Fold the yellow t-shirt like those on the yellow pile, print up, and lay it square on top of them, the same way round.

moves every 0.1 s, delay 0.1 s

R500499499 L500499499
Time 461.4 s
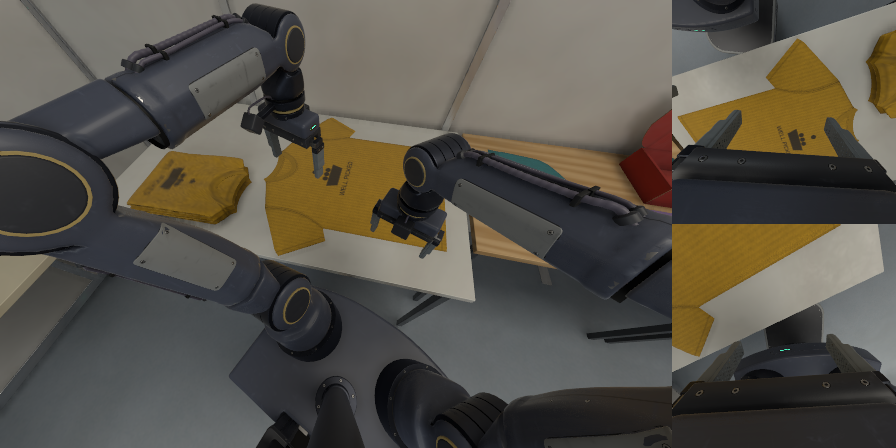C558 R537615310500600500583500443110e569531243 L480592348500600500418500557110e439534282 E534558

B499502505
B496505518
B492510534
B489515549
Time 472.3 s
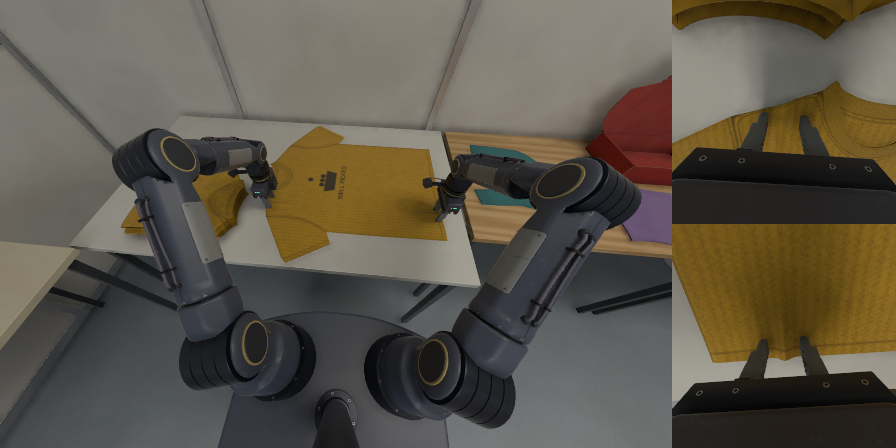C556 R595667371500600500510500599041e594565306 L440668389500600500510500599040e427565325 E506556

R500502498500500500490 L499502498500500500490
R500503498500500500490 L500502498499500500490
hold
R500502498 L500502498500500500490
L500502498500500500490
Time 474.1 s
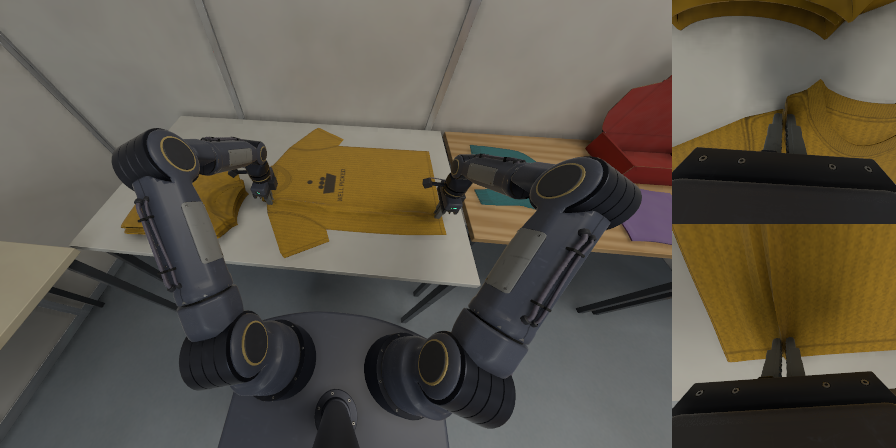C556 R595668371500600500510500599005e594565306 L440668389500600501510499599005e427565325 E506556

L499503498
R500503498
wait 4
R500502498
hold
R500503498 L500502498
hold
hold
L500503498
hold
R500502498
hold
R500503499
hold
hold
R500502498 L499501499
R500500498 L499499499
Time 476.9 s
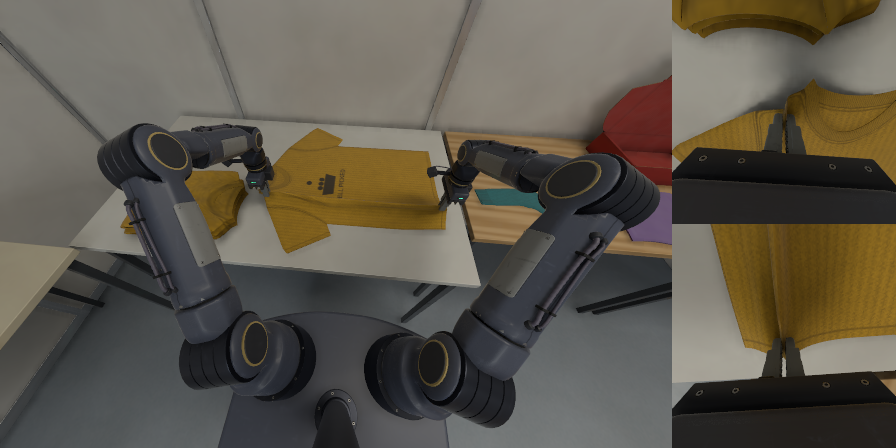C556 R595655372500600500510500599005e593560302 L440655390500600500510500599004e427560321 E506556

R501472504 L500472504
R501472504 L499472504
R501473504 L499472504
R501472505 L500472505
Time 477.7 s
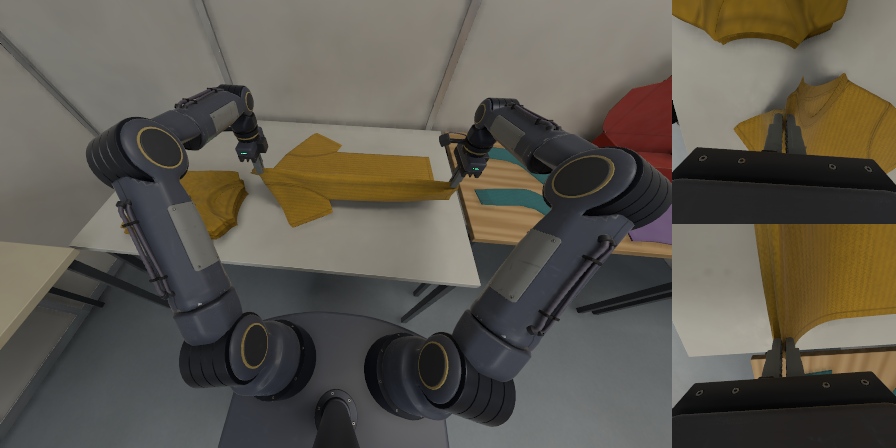C556 R596631377500600500510500599005e590556300 L440631394500600500510500599004e430556318 E506556

R501473508 L500473508
R501474509 L500473509
R501474509 L500473509
R501473509 L500474509
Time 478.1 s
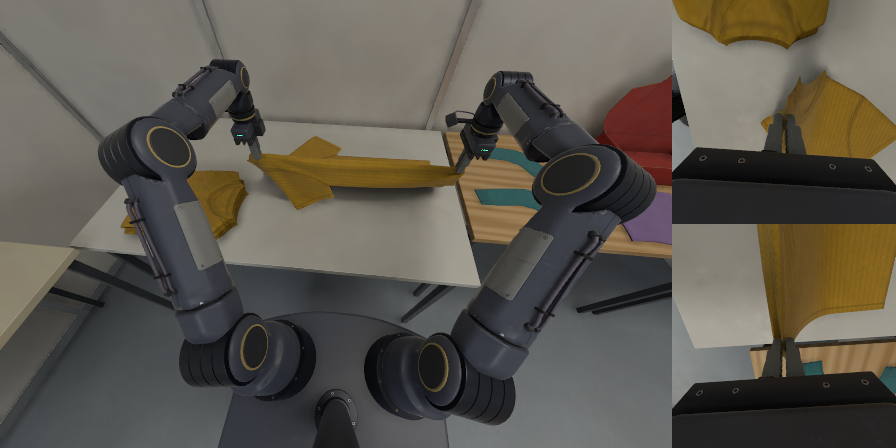C556 R597619381500600500510500599005e587558303 L440619398500600500510500599004e432557320 E506556

R502475509 L501476508
R502479508 L501479508
R501484506 L500483506
R500488504 L500488504
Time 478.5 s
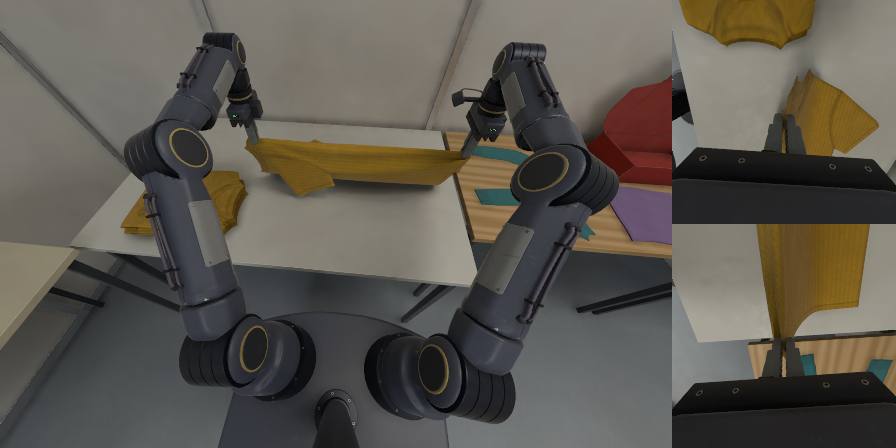C556 R597609385499600500510500599005e584562309 L441609402500600500510500599004e436561325 E506556

R500492502 L500492502
R500496500 L500495500
R500498499
hold
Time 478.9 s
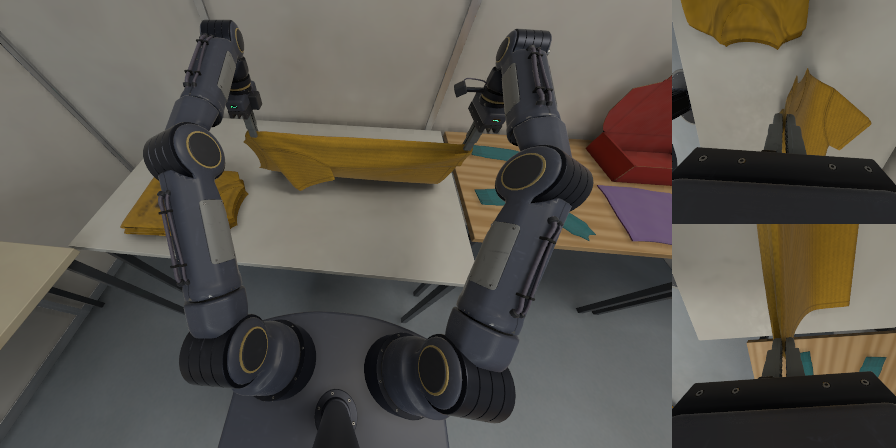C556 R598605387500600500510500599005e582565312 L441605404500600500510500599004e439563327 E506556

hold
hold
hold
hold
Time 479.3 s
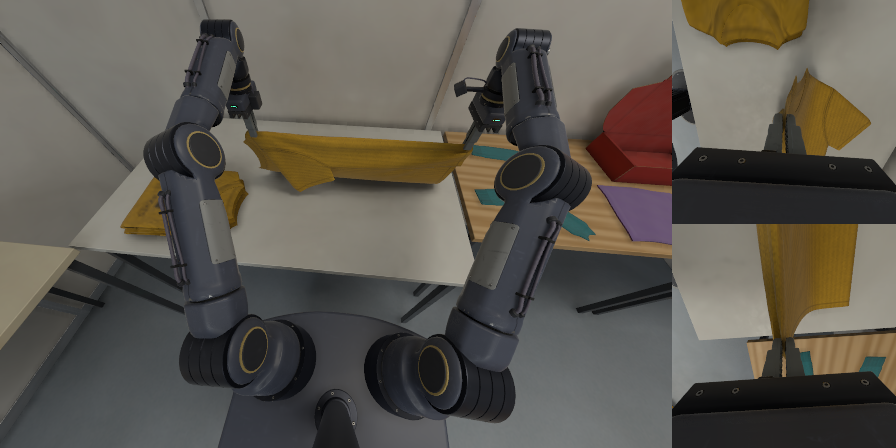C556 R598605387500600500510500599005e582565312 L441605404500600500510500599004e439563327 E506556

R500500498
hold
hold
R500499498
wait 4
R500500498501500500500 L499500498
R501501497501500499500 L499501497
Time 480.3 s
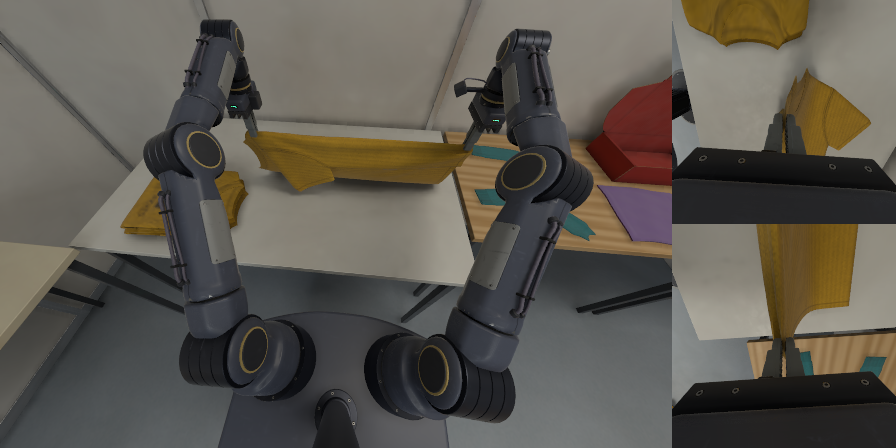C556 R598605387500600500510500599005e582565312 L441605404500600500510500599004e439563327 E506556

R501503496501500499500 L499503496501499499500
R500505495 L499505495
R499508493502500500500 L499507492501500500500
R499510492 L499510491
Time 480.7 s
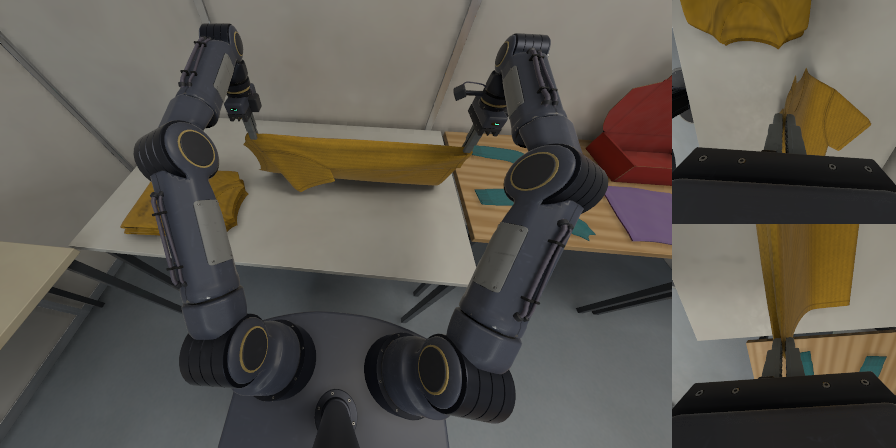C556 R598607386500600501510499599005e583562309 L440607403501600500510500600004e437561325 E506556

R500512490502500500500 L499512489502500500500
R500516488502500500500 L499515487503500500500
R499517485503500500500 L498516483503500500500
R498518482504500499500 L498518481503500500500
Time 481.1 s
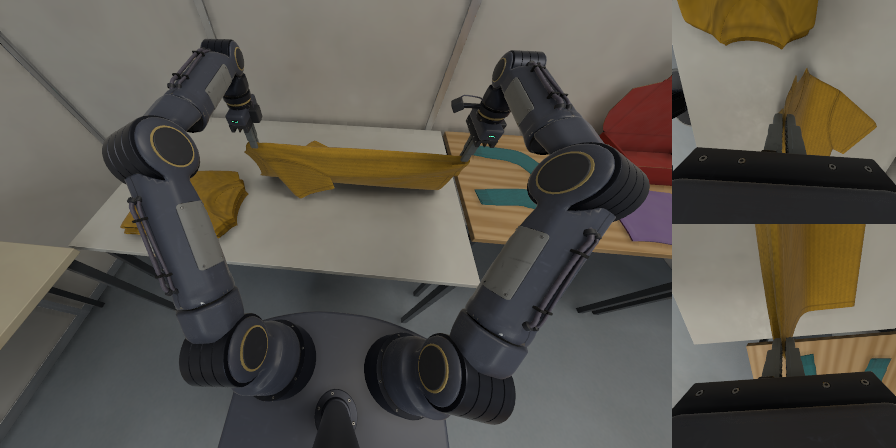C556 R597613382500600503510497599005e587556302 L440613399501600503510497599004e433555319 E506556

R498519480504500499500 L498519480503500500500
R499519480503500500500 L498518479503500500500
R499518480503500500500 L498518479503500499500
R498518479503500500500 L498518479503500499500
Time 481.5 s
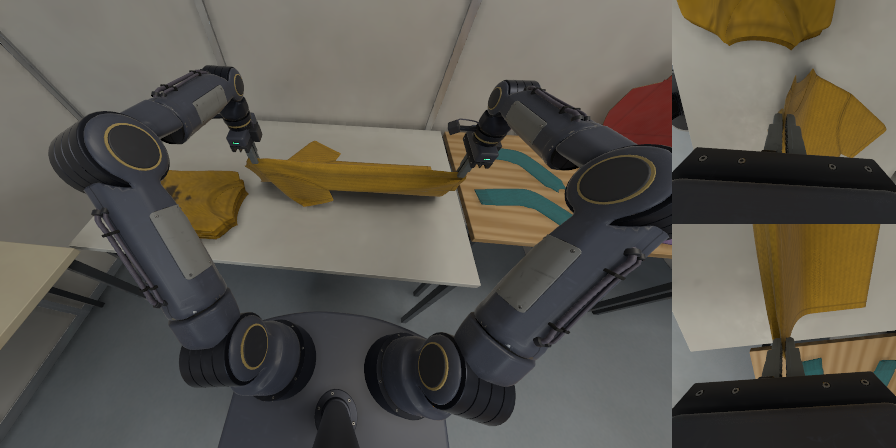C556 R597622374501600509510491599005e589550292 L439621391501600507510493599004e428549310 E506556

R498518477503500500500 L497518478504500500500
R498517478503500500500 L498517478504500500500
R498517477503500499500 L498517477503500500500
R499517477504500499500 L498517477503500500500
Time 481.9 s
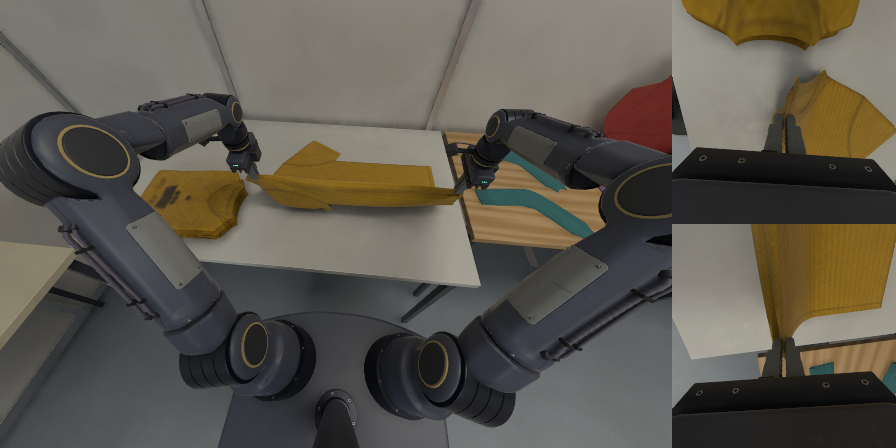C556 R595630365501599513510487599005e591545284 L439629382502599513510487599004e425544301 E506556

R498517478504500500500 L498518478504500499500
R498518477504500500500 L498518477504500499500
R498518477504500499500 L497517477504500500500
R498517478504500499500 L498517478504500500500
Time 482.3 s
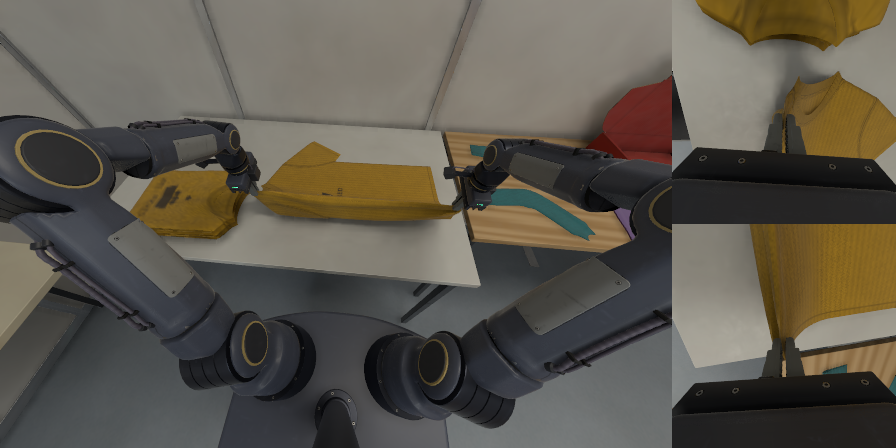C556 R595638356502598519510481598005e591542276 L438638372503598518510482598004e423541294 E506556

R499517478504500500500 L498517478504500500500
R499517478504500500500 L498517478504500500500
R498517478504500499500 L498518478505500500500
R498518478505500499500 L498518477505500499500
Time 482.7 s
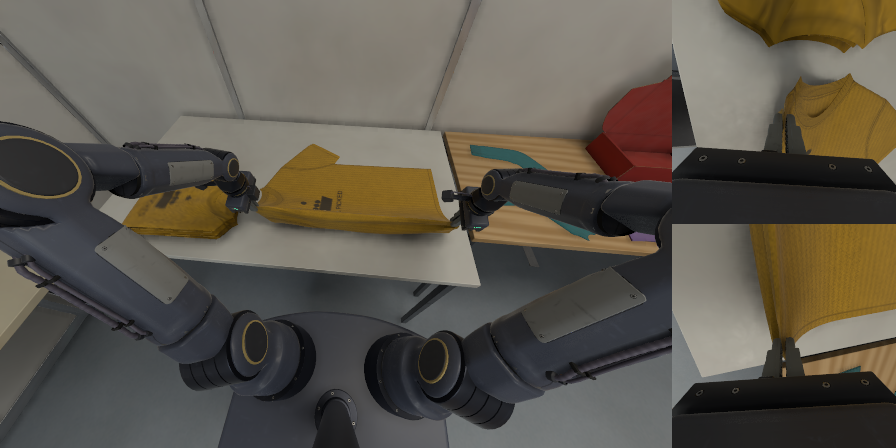C556 R594646347502597525510475596005e591540271 L437645363503597524510476597004e422539289 E506556

R498518478505500500500 L498518477505500499500
R498517477505500500500 L498517477505500500500
R499517477505500499500 L498517477505500500500
R499516477505500499500 L497516477505499500500
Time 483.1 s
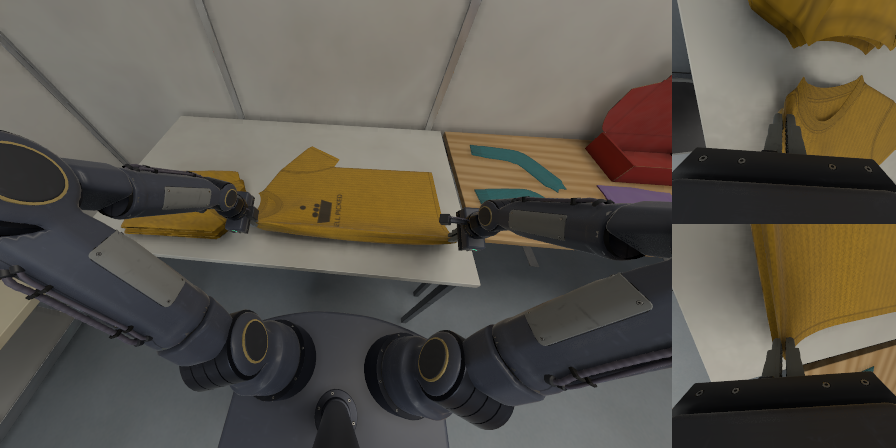C556 R593654338503595532510468594005e590539268 L436654354504595531510469594004e422538286 E506556

R498514477504500499500 L497514477504499500500
R498513477504500500500 L498513477504500500500
R498512479504500500500 L498512478503500500500
R498510481 L499510480503500499500
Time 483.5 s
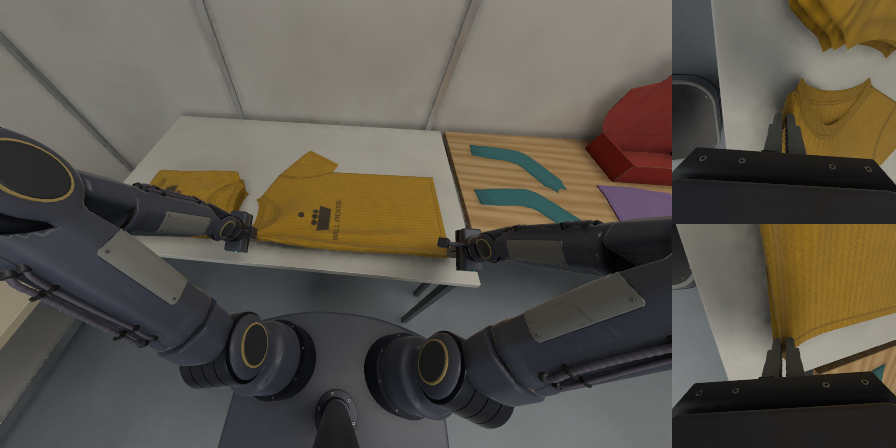C556 R592661328504592538509462592005e589538267 L435660344504593538509462592004e425537286 E506556

R498507483502500499500 L498507483
R500505485 L497504486502500500500
R500504488502501499500 L497504488502500501500
R501503492 L499503491
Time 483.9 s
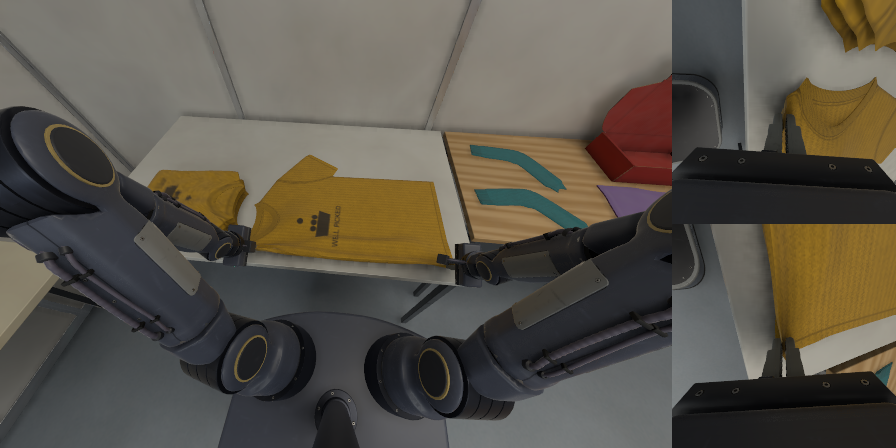C556 R591664321504591541509459591005e583537272 L434664337505591541509459591004e433536289 E506556

R500501495501500500500 L499502495
R500500496 L499500497
L499500498
R500500499
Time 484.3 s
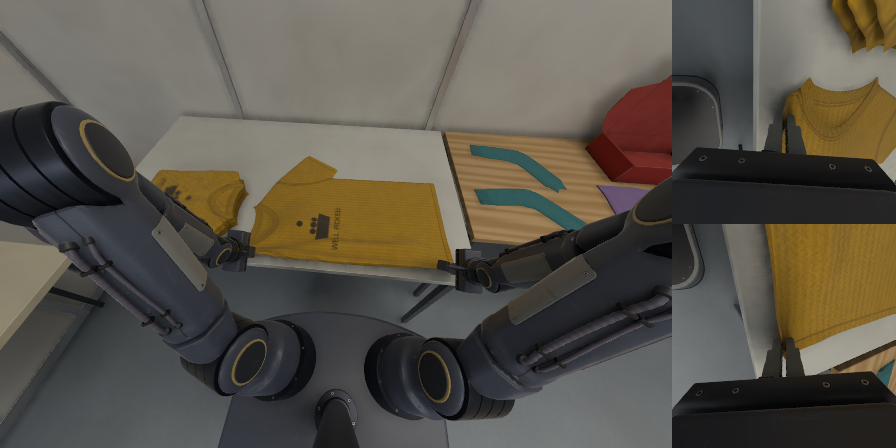C556 R591665319505590543509457590005e581537274 L434665335504591542509458590004e436536291 E506556

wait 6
R500499500
hold
hold
hold
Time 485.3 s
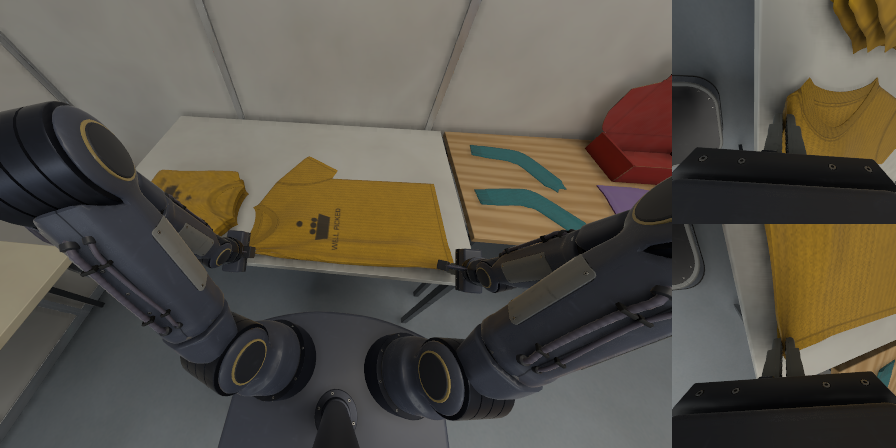C556 R591665319505590543509457590005e581537274 L434665335504591541509458590004e436536292 E506556

R500499499500500500519 L499499498501500500520
R500499498
R500498497 L500498497
R500498496 L500498497
R500498497 L500498497
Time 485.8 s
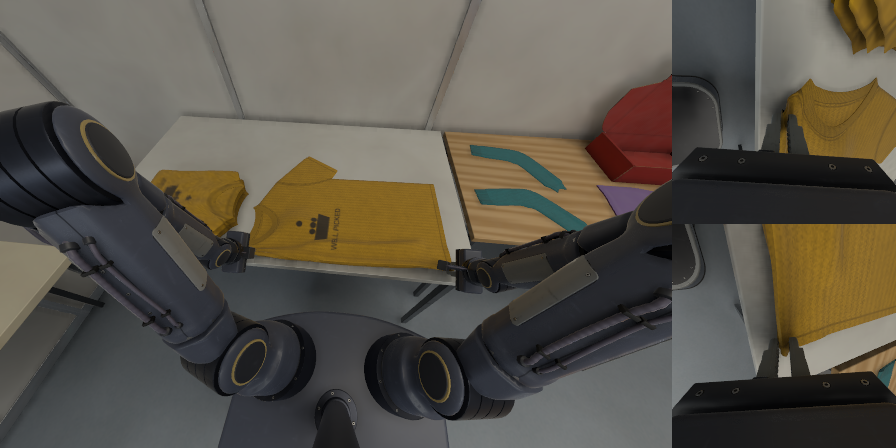C556 R591665318505590542509457590020e581537273 L434665334504591542509458590015e436536291 E506556

R500498498 L500498498
hold
hold
hold
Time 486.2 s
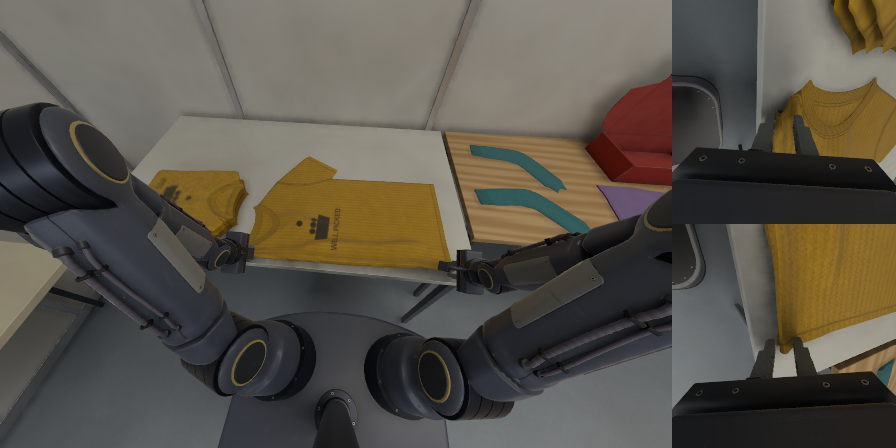C556 R591665318505590542509457590024e581536272 L434664333504591542509458590024e436535290 E506556

R499497497499500501526 L500498498500500500526
R498495496 L500496497
R499492496499499501500 L500493496499500500500
R499491496498499501500 L500491497
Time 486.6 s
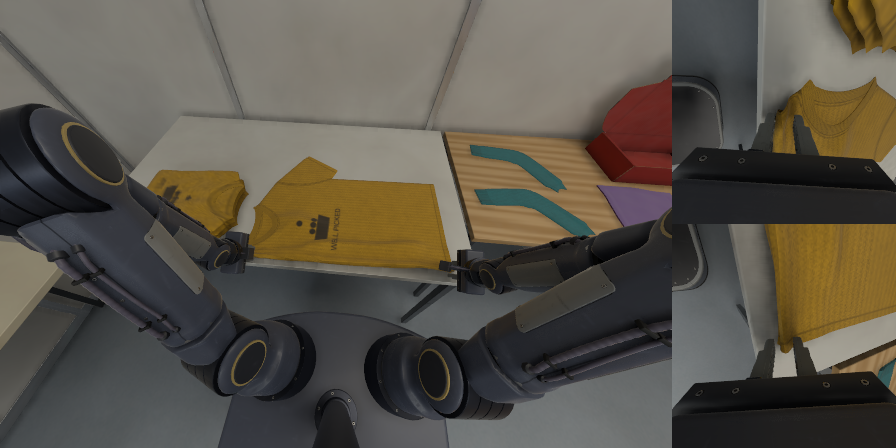C556 R590664317504591542510458590024e583536268 L434664333504591542509458590024e435535288 E506556

R501489497 L500489497498500500500
R500489498498500500500 L500489498498500500500
R500487499497500500500e506500476 L499487499498500501500
R500486499497500500500e500499480 L499487499498500501500
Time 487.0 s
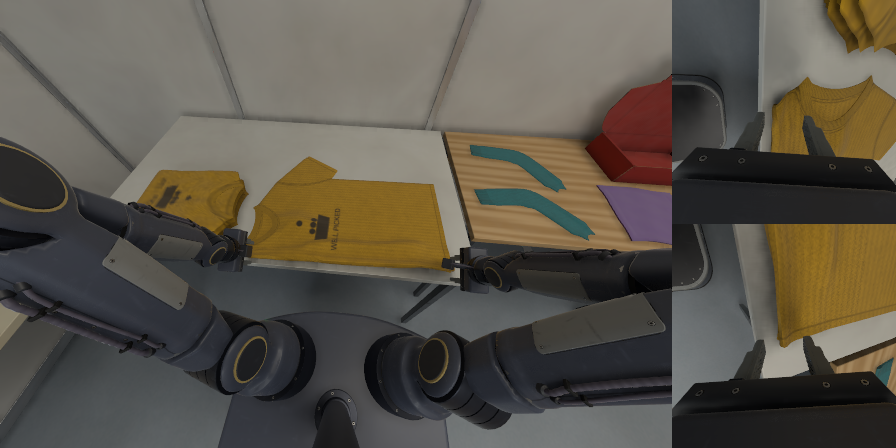C556 R590659316504592539510461591050e587536257 L434659332504592540509460591050e428534278 E506556

R500484502497500500500 L500484502497500500500
R500479512496499501500 L501479512495500500500
R501476522494500501500 L503476521493500500500
R502482528493500501500 L504481527493500500500
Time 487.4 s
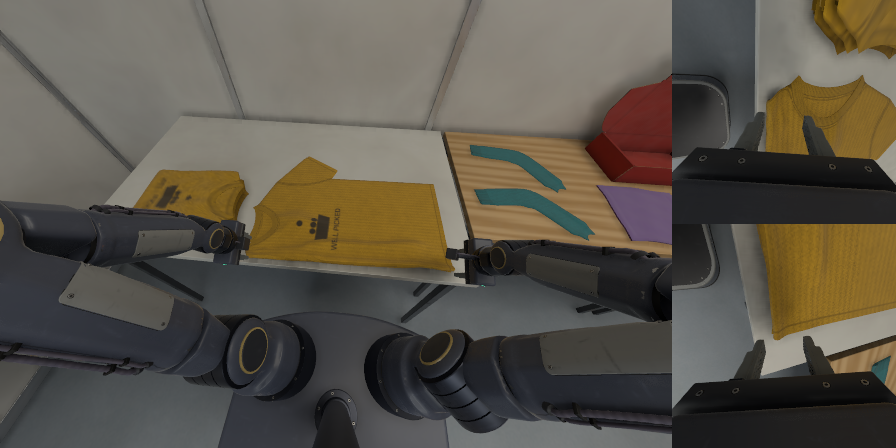C556 R591652318503594534510466593050e585535251 L434652335503594535509465593050e425534269 E506556

R502488531493500501500 L504488531493500500500
R502494533493500501500 L503493533493500501500
R502496534494500500500 L503495535493501501500
R502497535494500500500 L503497536494500501500
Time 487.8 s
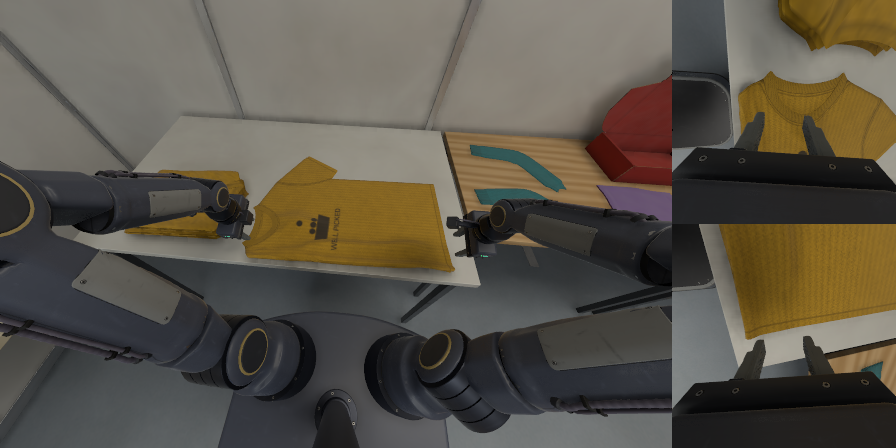C556 R592646331502597524510476597050e590538258 L435646347502597525510475596050e426535277 E506556

R502497536494500501500 L502498535494500500500
R502498536494500501500 L503498536494500500500
R502499535495500500500 L503499536495500501500
R502500535495500500500e509520534 L503500535496500501500
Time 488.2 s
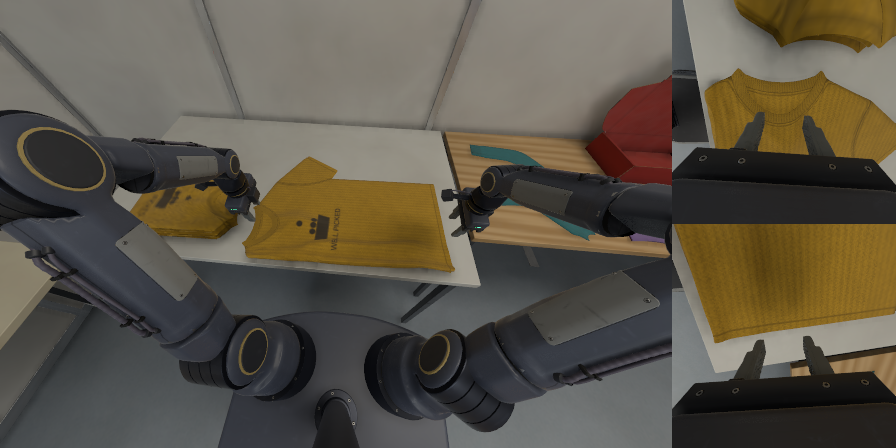C556 R593645347500599514510486598050e596544273 L437645363502599515510485598050e429539293 E506556

R502501535495500500500 L503500535496500500500
R503502535496500500500 L503501535496500500500
R502503534497500500500 L502503534496500501500
R502504533497500500500 L502504533497500501500
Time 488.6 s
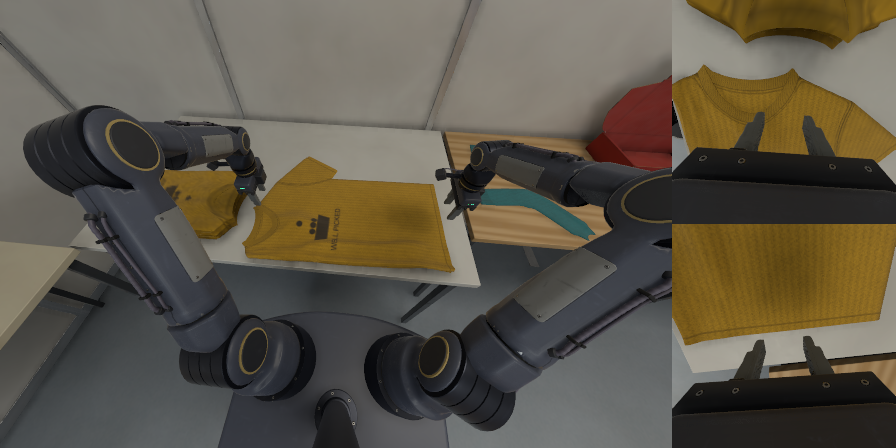C556 R594646362500600507510494599050e599553288 L439646379501600507510493599050e432546308 E506556

R502504533497500500500 L503504533497500500500
R502505530497500500500 L503504530497500500500
R501505524498500500500 L502504524
R501503518499500500500 L501504519499500500500
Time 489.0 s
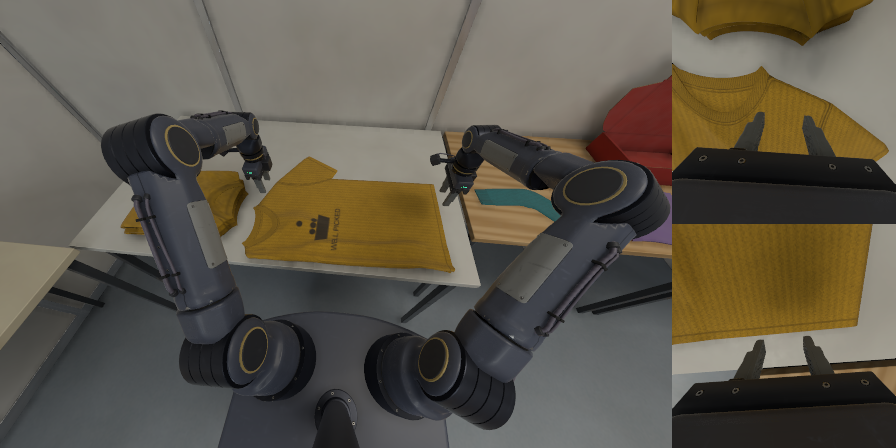C556 R595648377500600501510499599050e597563301 L440648393500600502510498599050e436556320 E506556

R501502514 L500503514
R500501509500500500500 L500502508
R500501504 L501500504
hold
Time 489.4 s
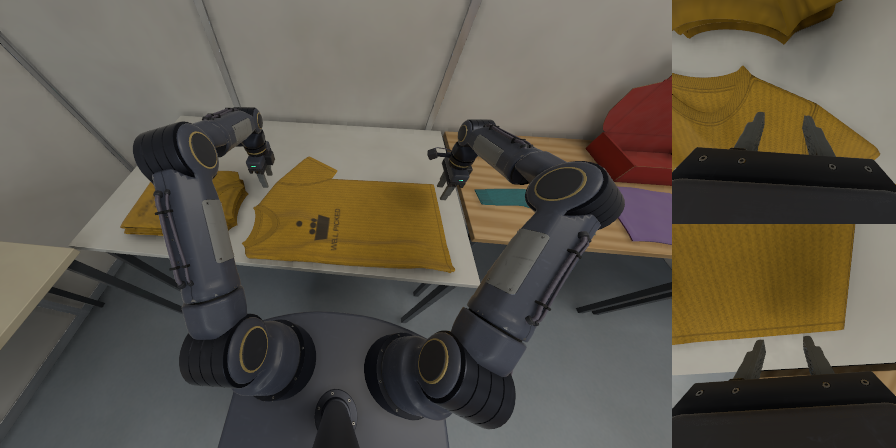C556 R596650383499600499510501599050e595569308 L441649399500600500510500599050e437562326 E506556

hold
hold
R499502500 L500503499
R499506500 L500507499
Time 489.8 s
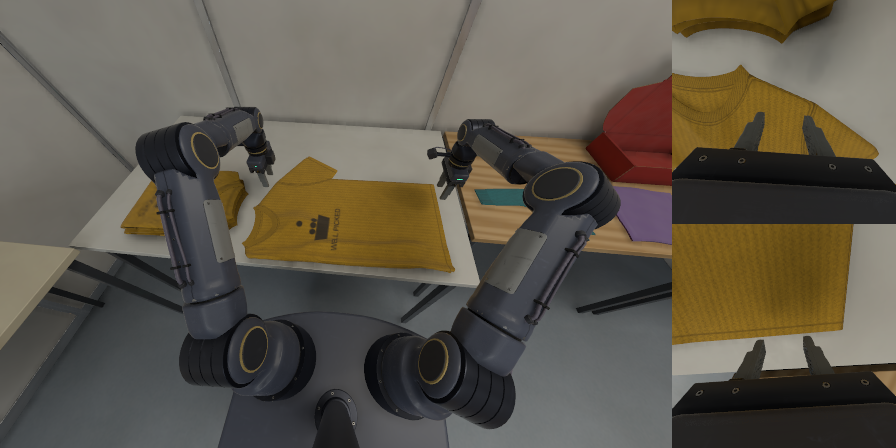C556 R596650384499600500510500599050e595570308 L441649400500600501510499599050e437562326 E506556

R499512501 L499513498
R500517502 L500518498
R500519502 L500520498
R499519502 L500519499500500501500
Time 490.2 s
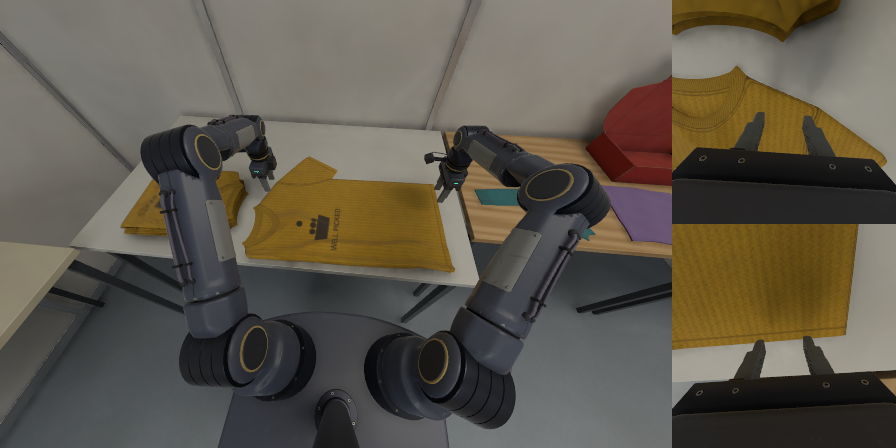C556 R596656385499600500510501599050e595572310 L441656400500600500510500599050e437564328 E506556

R499519502 L500520498
R500518503 L500519498
R500513502501500499500 L499514498
R499509500 L499509499
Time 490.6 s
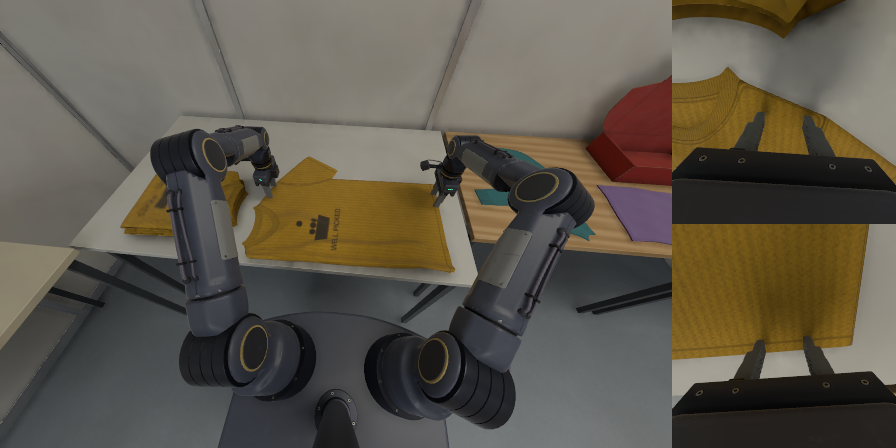C556 R596665386499600500510500599050e595577313 L441665399499600500510500599050e438568330 E506556

L500504499
R500500499 L500500499500500500500
hold
hold
hold
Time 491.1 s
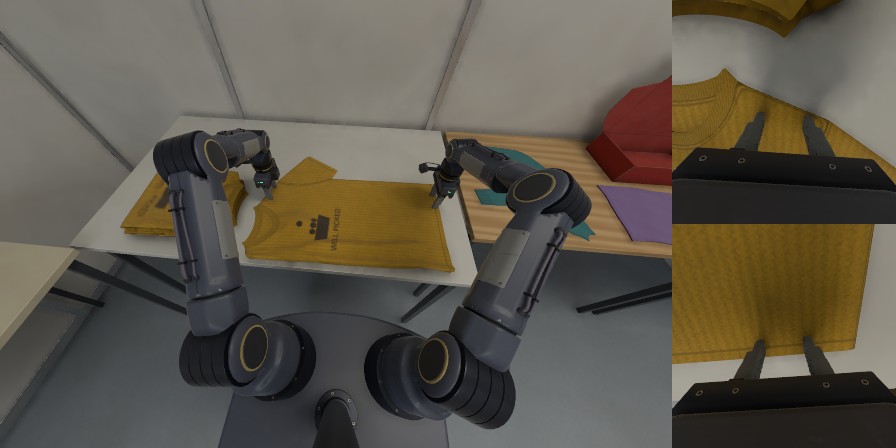C556 R595666386500600500510500599050e595578313 L441666399499600500510500599050e437569331 E506556

R500501499 L500501499
R500502499 L500502499
R500503499 L500503499
R500503499 L500502499
R500503499 L500502499
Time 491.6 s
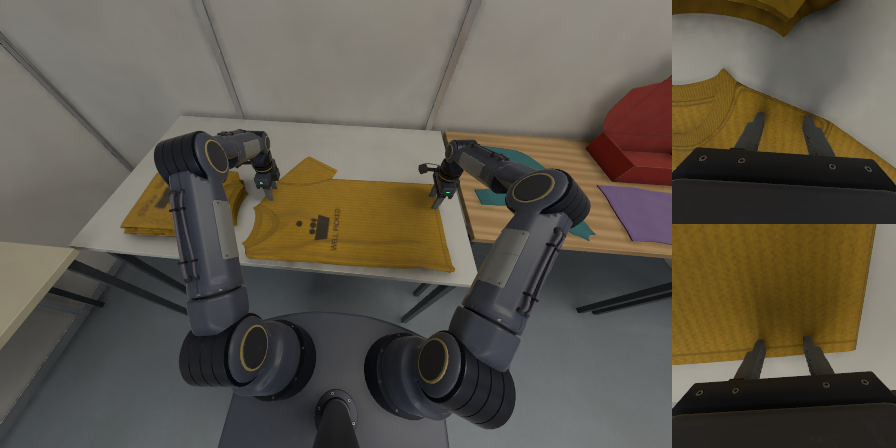C556 R595667386500600500510500599050e595578313 L441667399499600500510500599050e437569331 E506556

R499503499
L500502499
L500503500
hold
